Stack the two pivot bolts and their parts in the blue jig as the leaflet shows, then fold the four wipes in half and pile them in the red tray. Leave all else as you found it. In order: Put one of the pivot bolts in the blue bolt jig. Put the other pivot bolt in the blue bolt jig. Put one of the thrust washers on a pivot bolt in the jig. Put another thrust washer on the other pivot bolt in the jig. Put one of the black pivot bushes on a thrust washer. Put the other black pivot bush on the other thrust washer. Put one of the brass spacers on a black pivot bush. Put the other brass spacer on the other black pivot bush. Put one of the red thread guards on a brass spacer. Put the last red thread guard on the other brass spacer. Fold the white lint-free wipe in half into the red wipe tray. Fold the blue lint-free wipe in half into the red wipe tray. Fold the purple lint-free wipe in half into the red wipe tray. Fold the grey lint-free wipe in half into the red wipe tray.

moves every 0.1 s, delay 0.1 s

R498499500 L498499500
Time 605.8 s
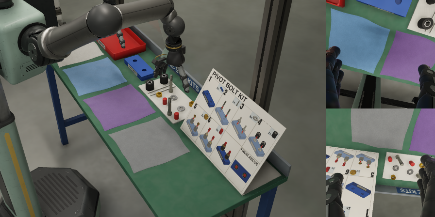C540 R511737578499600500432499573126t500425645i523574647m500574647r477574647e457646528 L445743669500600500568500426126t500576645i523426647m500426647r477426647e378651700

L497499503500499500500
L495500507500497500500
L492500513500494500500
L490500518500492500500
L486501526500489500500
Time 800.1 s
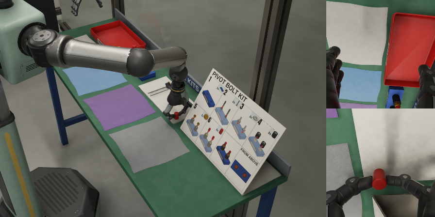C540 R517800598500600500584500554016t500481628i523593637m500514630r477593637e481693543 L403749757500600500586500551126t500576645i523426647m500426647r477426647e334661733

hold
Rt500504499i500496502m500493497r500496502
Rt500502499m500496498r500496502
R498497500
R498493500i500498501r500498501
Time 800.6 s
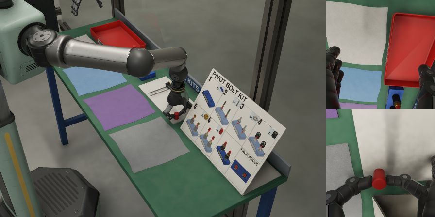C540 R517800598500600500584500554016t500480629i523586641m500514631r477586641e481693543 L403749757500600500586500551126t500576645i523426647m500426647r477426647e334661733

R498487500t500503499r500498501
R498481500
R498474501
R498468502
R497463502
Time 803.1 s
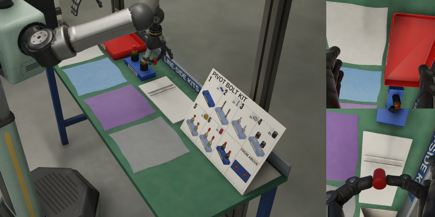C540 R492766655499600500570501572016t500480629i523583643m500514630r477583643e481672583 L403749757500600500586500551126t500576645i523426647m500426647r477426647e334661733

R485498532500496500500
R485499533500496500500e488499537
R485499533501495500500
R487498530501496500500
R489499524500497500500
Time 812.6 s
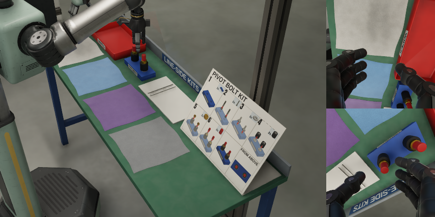C540 R472760681500600500495500600051t500464645i523532647m500533647r477533646e469665609 L400754736500600500582500557049t500535644i523468646m500468646r477468646e328663735

R488500495500482500500e497494500 L499502488
R488500495500483500500e497494500 L499502489500499500500
R488500495500482500500e498496500 L499502489
R488500494500482500500e498496500 L500502489500499500500
R488500494500482500500 L500502489
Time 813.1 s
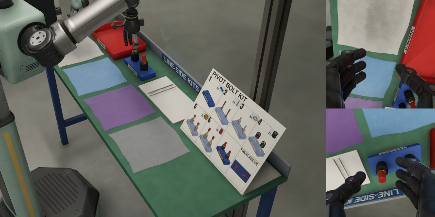C540 R466760679500600500465500594051t500465645i523533647m500533647r477533646e468662608 L399755731500600500581500559050t500535644i523467646m500467646r477467646e329663735

R488500495500482500500 L500503488500499500500
R488500495500483500500 L500503488500499500500
R488500494500482500500 L500503488500499500500
R488500494501482500500 L500503488500499500500
R488500495501482501500 L501503489500499500500
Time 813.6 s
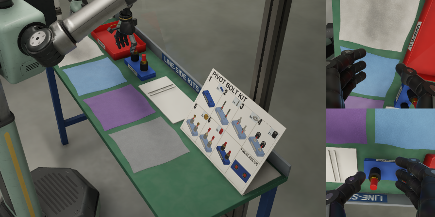C540 R459761676500600499433501574051t500465645i523533647m500533647r477533646e467659607 L400757725500600500579500561050t500535644i523467646m500467646r477467646e330664736

R488500495500482501500 L501503489500499500500
R488501494500482500500e495494503 L500503489500499500500e506499499
R487501495500482500500 L500503489500499500500
R487500495500482500500 L500503489500499500500
R488499494500482500500 L500504488500499500500
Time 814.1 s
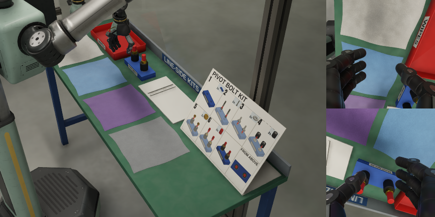C540 R453761674500600500412500547051t500465645i523533647m500533647r477533646e466656606 L400759719500600500578500562050t500535644i523467646m500467646r477467646e332664735

R488500494500482500500 L501504488500499500500
R488500495500482500500 L501503489500499500500
R488501495500482500500 L500503489500499500500
R488500495500482500500 L500503489500499500500
R488500494500482500500 L501503489500498500500
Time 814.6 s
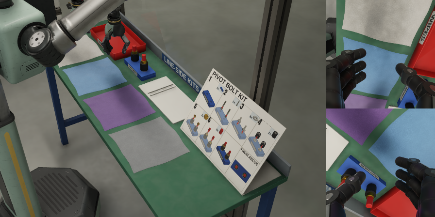C540 R447762671500600500401500515051t500465645i523533647m500533647r477533646e465654607 L401762714500600500577500564050t500535644i523467646m500467646r477467646e335665735

R488500494501482500500e495494502 L501503488
R488500495501482500500 L500503488
R488500495500482500500 L500503489500499500500
R488500495500482500500 L501504489
R488501495500482500500 L501504489500499500500
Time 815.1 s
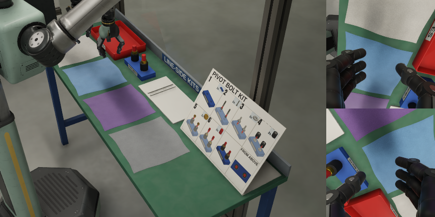C540 R440762669500600500402500481051t500465645i523533647m500533647r477533646e463651607 L401764708500600500575500566050t500535644i523467646m500467646r477467646e338666735

R488502495500482500500 L500503489
R488503495500482500500 L500503489500499500500
R490505495500483500500 L500503489
R492507496500483500500 L500503489500499500500
R494508497500485500500e497501505 L501503490
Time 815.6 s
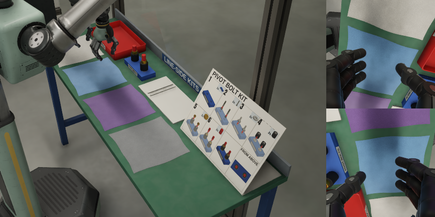C540 R434764667500600500414500449051t500465645i523533647m500533647r477533646e461650609 L402766703500600500574500567050t500535644i523467646m500467646r477467646e341667734

R497507498501488500500e497501505 L501502492500499499500
R499505499501491500500 L500501494
R499503499500494500500 L499500496
R500502499
R500500499
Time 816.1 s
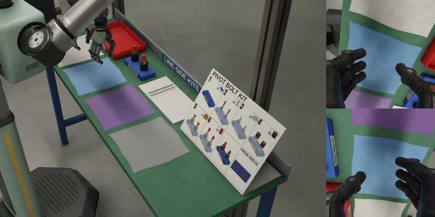C540 R433767666500600500427500432051t500465645i523533647m500533647r477533646e460651611 L402768699501600500573500568050t500535644i523467646m500467646r477467646e343668734

hold
hold
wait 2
B500504499
B500513496
B501524492
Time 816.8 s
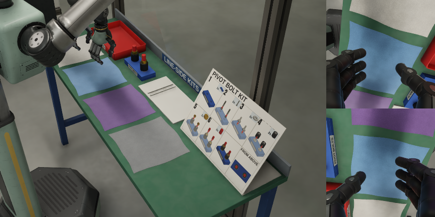C540 R433768666500600500427500432051t500465645i523533647m500533647r477533646e460651611 L402767699501600500573500568050t500535644i523467646m500467646r477467646e343668734

B501533490
B502541488
L498500501 B502550485
B502556482
B503561481
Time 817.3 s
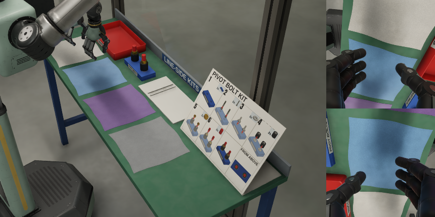C540 R423768677500600500424500435051t500465645i523533647m500533647r477533646e448651621 L394767712501600500576500565050t500535644i523467646m500467646r477467646e336668749

B503563480
B503566480
B503567479
B503566480
B503563481
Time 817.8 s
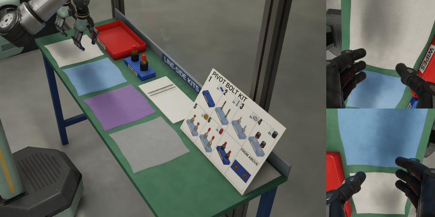C540 R407768698500600500419500441051t500465645i523533647m500533647r477533646e427651640 L380768734501600500581500559050t500535644i523467646m500467646r477467646e326668776

B502558482
B502552483
B502544486
B502536489
B501527492
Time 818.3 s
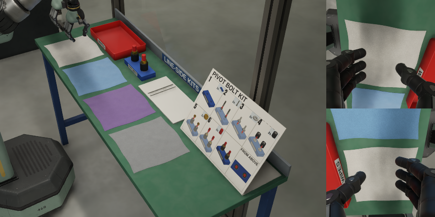C540 R393768718500600499415500447051t500465645i523533647m500533647r477533646e410651658 L369768756501600499584500554050t500535644i523467646m500467646r477467646e318668800

B500518494
hold
hold
hold
hold
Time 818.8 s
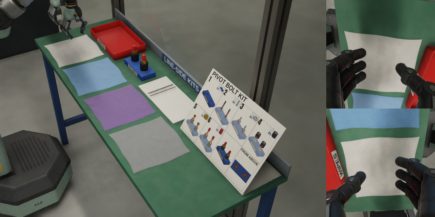C540 R390768723500600499415500448051t500465645i523533647m500533647r477533646e406651663 L366768761501600499585500552050t500535644i523467646m500467646r477467646e316668807

hold
hold
hold
hold
hold
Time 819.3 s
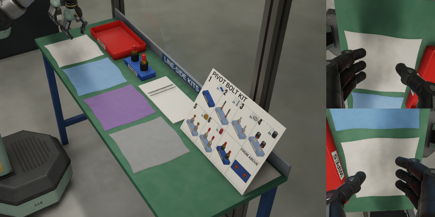C540 R390768723500600500415500448051t500465645i523533647m500533647r477533646e406651663 L367768761501600499585500552050t500535644i523467646m500467646r477467646e316668807

R500502498 L500502499
R500505498 L500505499
R500509498 L501509499
R500513497 L501513499
R501519496 L502519499
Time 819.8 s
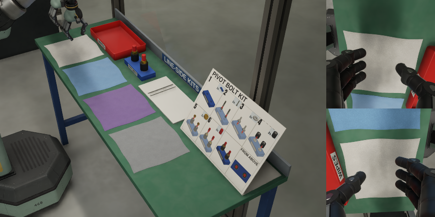C540 R390770722500600500415500448051t500465645i523533647m500533647r477533646e406652663 L367770761501600500585500552050t500535644i523467646m500467646r477467646e317670807

R502522496 L502522499
R502524496 L502524499
R501524495 L503524499500501500500
R501524495500501500500 L502523499
R501524496e510526502 L501523499
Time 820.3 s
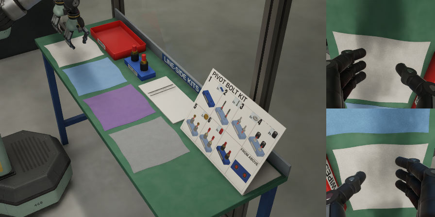C540 R391782720500600500415499448051t500465645i523533647m500533647r477533646e410660666 L369782761500600499586500552050t500535644i523467646m500467646r477467646e321678806

R500523497e510526501 L501523499
R500524496e507523503 L501524499501500500500
R501519498e506521502 L501519499
R500515499e507523499 L499515499
R499510499e504517500 L499510499
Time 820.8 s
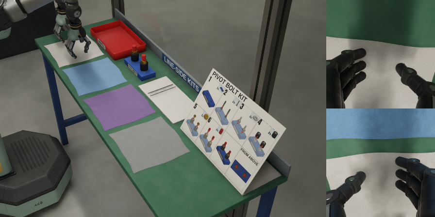C540 R392795719499600499414499449051t500465645i523533647m500533647r477533646e414673667 L370795761500600500586500551050t500535644i523467646m500467646r477467646e325685805

R499507499 L499507499
hold
L499500499
hold
hold
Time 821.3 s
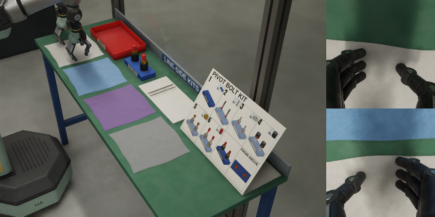C540 R392798719499600500414499449051t500465645i523533647m500533647r477533646e415677667 L370798761500600500586500551050t500535644i523467646m500467646r477467646e326688805

hold
hold
R499500500
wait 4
R499501499 L499501500
R499502499 L499502500
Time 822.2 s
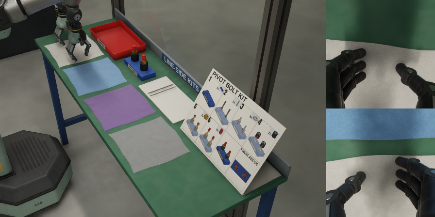C540 R392798719499600500414499449051t500465645i523533647m500533647r477533646e415677667 L370798761500600500586500551050t500535644i523467646m500467646r477467646e326688805

R500503499 L499502499
R500502500 L500502499
R499502499 L499502499
R499502499 L499502499
R499503499 L499502499
